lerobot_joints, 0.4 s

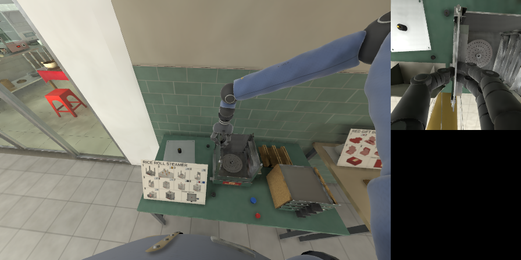R joints 108 25 -127 113 -57 5 -96, 678 -102 318, -1 0 -100, -1 -100 0, 0, tips 0 -11 176, 15 8 177, -15 8 177. Torso joints 900. Base. Camera 141 2 977, 69 7 -72, 10 -100 0
{"j1.pos": 108.3, "j2.pos": 25.2, "j3.pos": -127.2, "j4.pos": 113.2, "j5.pos": -57.3, "j6.pos": 4.7, "j7.pos": -95.6, "grip.pos": 0, "thumb_x.pos": 0.0, "thumb_y.pos": -10.8, "thumb_z.pos": 175.7, "index_x.pos": 15.2, "index_y.pos": 8.1, "index_z.pos": 177.0, "middle_x.pos": -15.2, "middle_y.pos": 8.3, "middle_z.pos": 177.4, "t1.pos": 899.5, "forward.pos": 0.0, "left.pos": 0.0, "turn_left.pos": 0.0}

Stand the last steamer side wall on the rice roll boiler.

{"j1.pos": 105.7, "j2.pos": 24.9, "j3.pos": -128.2, "j4.pos": 112.3, "j5.pos": -55.7, "j6.pos": 2.0, "j7.pos": -96.3, "grip.pos": 0, "thumb_x.pos": 0.0, "thumb_y.pos": 16.9, "thumb_z.pos": 160.1, "index_x.pos": 15.2, "index_y.pos": -13.4, "index_z.pos": 165.6, "middle_x.pos": -15.2, "middle_y.pos": -13.5, "middle_z.pos": 165.6, "t1.pos": 899.6, "forward.pos": 0.0, "left.pos": 0.0, "turn_left.pos": 0.0}
